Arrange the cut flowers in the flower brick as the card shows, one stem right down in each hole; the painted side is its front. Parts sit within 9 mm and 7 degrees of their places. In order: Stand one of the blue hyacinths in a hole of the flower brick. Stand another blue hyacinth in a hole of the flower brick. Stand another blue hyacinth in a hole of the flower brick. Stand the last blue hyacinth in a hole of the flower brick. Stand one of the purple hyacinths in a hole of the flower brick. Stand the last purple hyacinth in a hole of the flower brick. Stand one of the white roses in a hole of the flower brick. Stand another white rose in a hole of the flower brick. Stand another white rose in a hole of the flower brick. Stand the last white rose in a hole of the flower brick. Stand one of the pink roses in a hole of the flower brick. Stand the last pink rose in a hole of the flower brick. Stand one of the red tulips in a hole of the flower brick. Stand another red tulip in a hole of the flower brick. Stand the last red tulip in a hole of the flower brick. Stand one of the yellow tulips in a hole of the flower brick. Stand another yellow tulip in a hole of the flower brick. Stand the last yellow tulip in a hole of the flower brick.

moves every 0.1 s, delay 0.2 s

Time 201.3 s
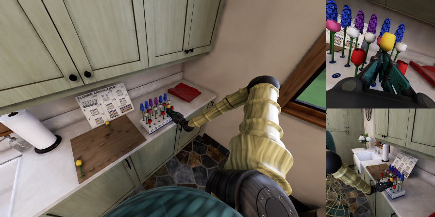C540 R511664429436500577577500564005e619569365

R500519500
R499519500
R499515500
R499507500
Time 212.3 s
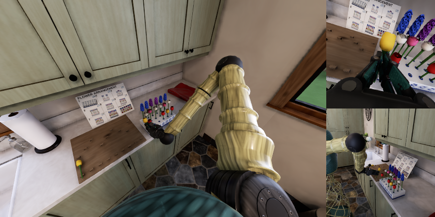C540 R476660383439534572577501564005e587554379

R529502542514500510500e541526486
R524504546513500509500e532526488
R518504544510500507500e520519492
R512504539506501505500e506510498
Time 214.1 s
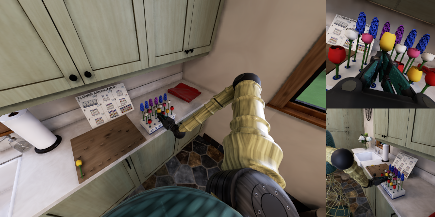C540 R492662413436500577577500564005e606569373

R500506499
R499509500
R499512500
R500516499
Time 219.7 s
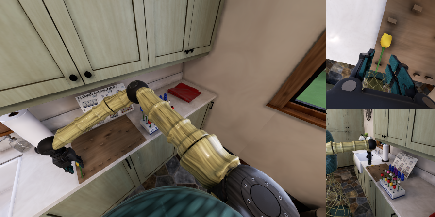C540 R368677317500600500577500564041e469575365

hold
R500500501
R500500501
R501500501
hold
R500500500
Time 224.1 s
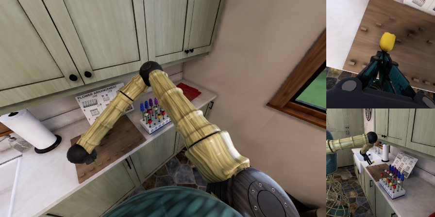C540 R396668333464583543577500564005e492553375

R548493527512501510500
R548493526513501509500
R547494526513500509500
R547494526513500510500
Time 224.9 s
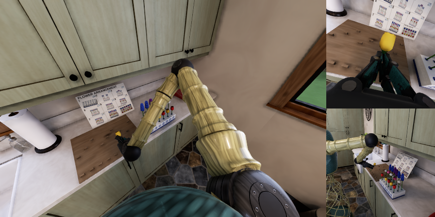C540 R435662354444550566576501565005e532557386

R548497527512501509500e551511502
R548498528512500509500e552509499
R547499530512500509500e552507497
R545500532511501508500e551505495
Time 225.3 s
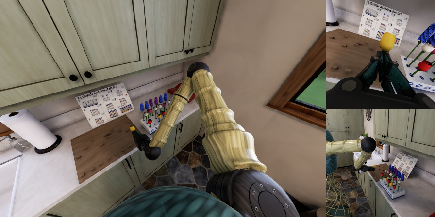C540 R456660365438529573577501564005e555561387

R543500534510501507500e550504492
R542500536508501506500e548501489
R537501539507500505500e544498488
R531501544505500504500e534495488
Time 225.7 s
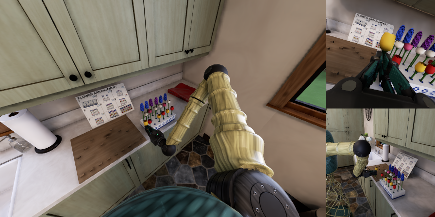C540 R478660381436509576577500564005e577562383

R518502544504501503500
R501503540503501502500
R490504531
R488503518
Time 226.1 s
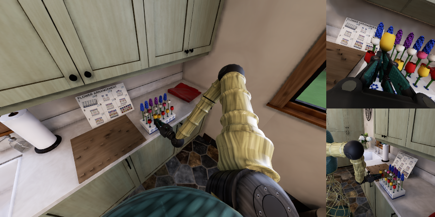C540 R486660398436501577577500564005e586561380

R491501507
hold
hold
R499500499
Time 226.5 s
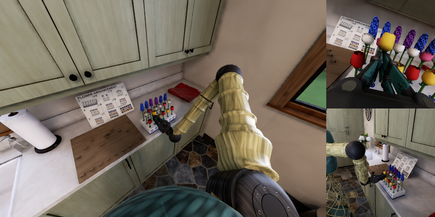C540 R483661405436500577577500564005e583561381

hold
hold
hold
R499499498
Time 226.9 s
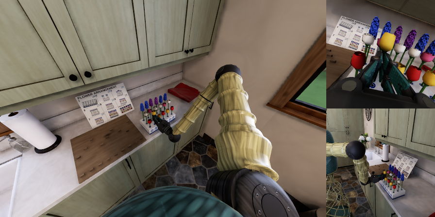C540 R482662405436500577577500564005e583561381

hold
hold
hold
R500503499
R500506499
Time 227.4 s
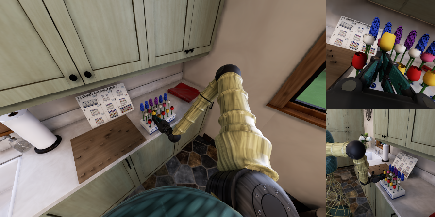C540 R482661405436500577577500564005e583561382

R500509499
R500512499e491507504
R500516499
R500518500
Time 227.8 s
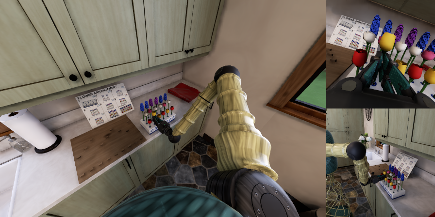C540 R482665405436500577577500564005e581564383

R500519500
R499515500
R499508500
hold
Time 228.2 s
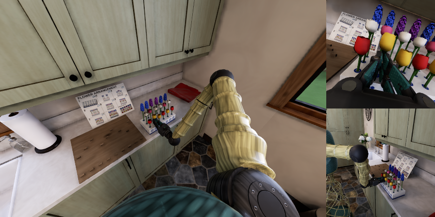C540 R483673405436500577577500564005e577570384

hold
hold
R500499500500500500526
hold
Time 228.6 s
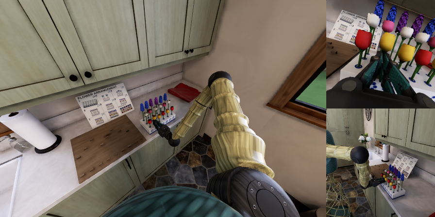C540 R483674405436500577577500564005e577571384

hold
R499500499
R501500497
R505500493
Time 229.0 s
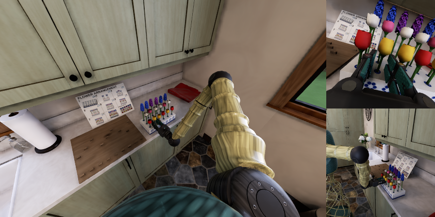C540 R483674405436500577577500564032e577570384

R511499486
R518498478
R522492472501500500540
R524484470500500500540e524491491
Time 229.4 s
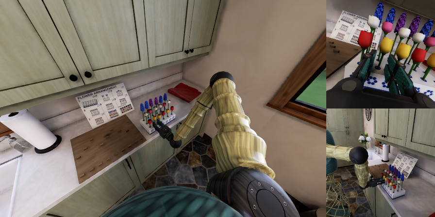C540 R487674399436501577577500564032e581571383

R521479473500499501540e525486490
R517479478501500501540e523487491
R513483484501500500540
R508489490500500500528
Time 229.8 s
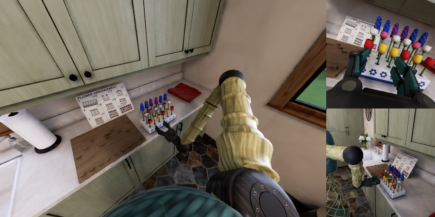C540 R497666387436500577577500564084e592566379

R504494495
hold
R499499499
hold
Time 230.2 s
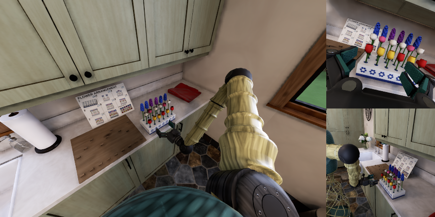C540 R499663385436501577577500564112e596564377

hold
hold
hold
hold
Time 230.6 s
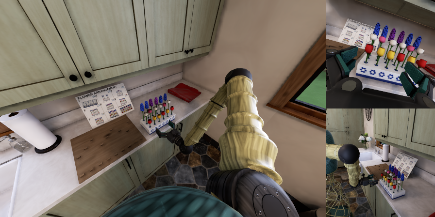C540 R499663385436500577577500564112e595564377

hold
hold
hold
hold
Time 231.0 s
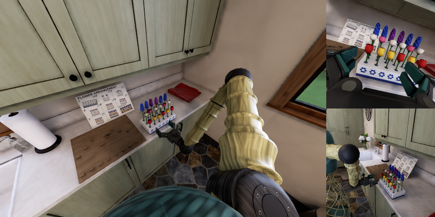C540 R499663385436500577577500564112e595564377

done
